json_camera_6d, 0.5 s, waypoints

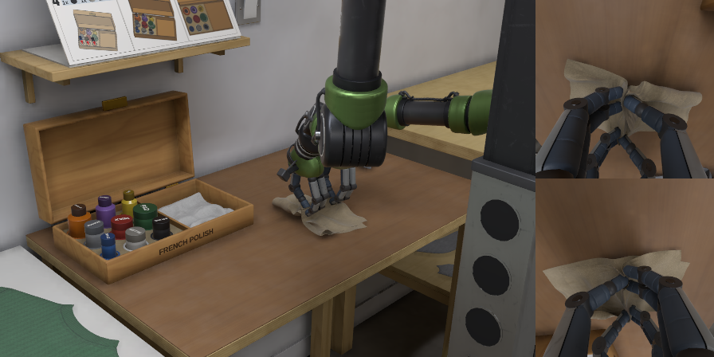R 156 45 1627, -9 95 30, 66 28 -69, 0, tips 0 -4 141, 12 6 145, -12 7 145. L 94 66 1577, 9 89 44, -66 -28 70, 0, tips 0 7 141, 12 -10 145, -12 -9 144. Base. Camera 1527, 1 -92 -39
{"right": {"position": [0.156, 0.045, 1.627], "rotation": [0.743, -0.133, 0.656, 0.663, 0.280, -0.694], "gripper": 0.000, "thumb": [0.000, -0.004, 0.141], "index": [0.012, 0.006, 0.145], "middle": [-0.012, 0.007, 0.145]}, "left": {"position": [0.094, 0.066, 1.577], "rotation": [-0.748, 0.355, -0.561, -0.658, -0.279, 0.700], "gripper": 0.000, "thumb": [0.000, 0.007, 0.141], "index": [0.012, -0.010, 0.145], "middle": [-0.012, -0.009, 0.144]}, "base": [0.000, 0.000, 0.000]}

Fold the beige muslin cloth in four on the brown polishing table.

{"right": {"position": [0.156, 0.039, 1.626], "rotation": [0.743, -0.133, 0.655, 0.663, 0.280, -0.695], "gripper": 0.000, "thumb": [0.000, 0.015, 0.129], "index": [0.012, -0.012, 0.135], "middle": [-0.012, -0.011, 0.135]}, "left": {"position": [0.093, 0.061, 1.575], "rotation": [-0.748, 0.355, -0.561, -0.657, -0.278, 0.700], "gripper": 0.000, "thumb": [0.000, -0.013, 0.130], "index": [0.012, 0.009, 0.136], "middle": [-0.012, 0.008, 0.136]}, "base": [0.000, 0.000, 0.000]}
